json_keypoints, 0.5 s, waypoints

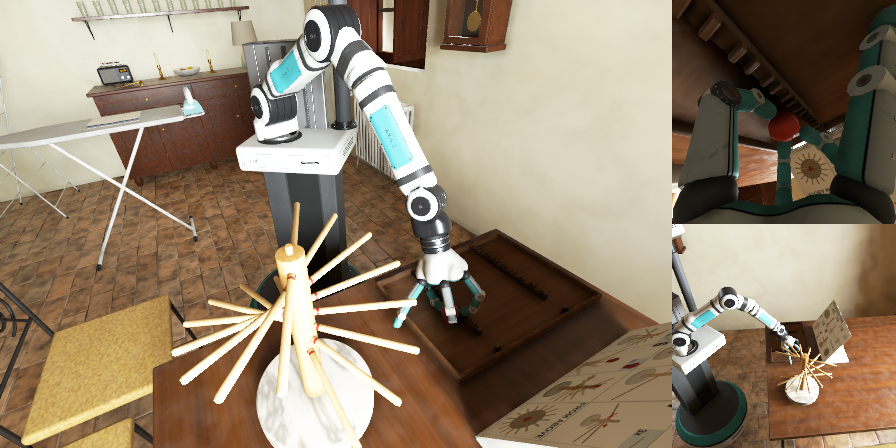R 494 539 27, 33 28 -90, 69 58 44, 39, tips 0 -28 133, 111 -36 131, 16 23 133, -16 22 133, -113 -36 129. Base. Camera 1008 452 589, -80 -24 -55, -24 97 -7
{"arm": {"points": [453.9, 504.9, 134.9, 473.6, 521.9, 14.2, 513.8, 556.2, 39.8], "thumb": [0.0, -27.5, 132.8], "index": [110.9, -35.8, 131.1], "middle": [16.0, 22.6, 132.8], "ring": [-15.7, 21.8, 132.9], "little": [-112.6, -36.5, 129.0]}, "base": [0.0, 0.0, 0.000]}

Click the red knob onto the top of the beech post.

{"arm": {"points": [454.0, 504.9, 134.9, 481.3, 528.5, 19.0, 506.1, 549.6, 34.8], "thumb": [0.0, -21.4, 130.3], "index": [111.9, -36.1, 129.6], "middle": [11.9, 16.7, 130.2], "ring": [-11.2, 15.9, 130.5], "little": [-111.1, -36.0, 130.5]}}
